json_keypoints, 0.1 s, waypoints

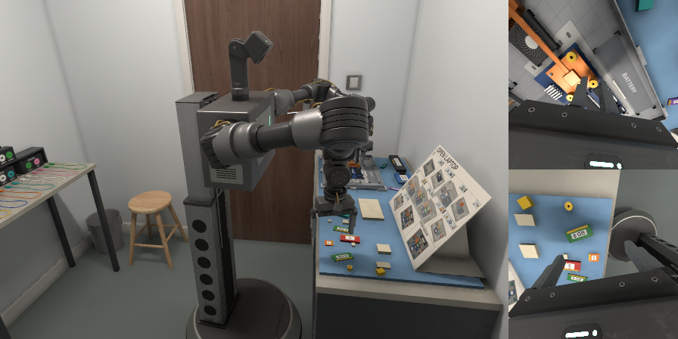R 397 -187 904, 0 0 -100, -93 -36 0, 110. L 491 517 865, -1 0 -100, 72 -69 -1, 22. Base. Camera 414 -1078 1509, -26 88 -40, 96 27 -4
{"right": {"points": [396.8, -187.2, 1023.9, 457.3, -163.6, 903.9, 336.1, -210.6, 904.0]}, "left": {"points": [491.7, 517.4, 984.5, 505.6, 502.8, 864.4, 475.5, 531.5, 864.6]}, "base": [0.0, 0.0, 0.000]}

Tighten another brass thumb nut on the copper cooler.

{"right": {"points": [396.8, -187.0, 1023.7, 457.2, -162.7, 903.7, 336.2, -210.2, 903.7]}, "left": {"points": [491.7, 517.1, 984.5, 504.0, 501.2, 864.4, 476.9, 532.7, 864.6]}}
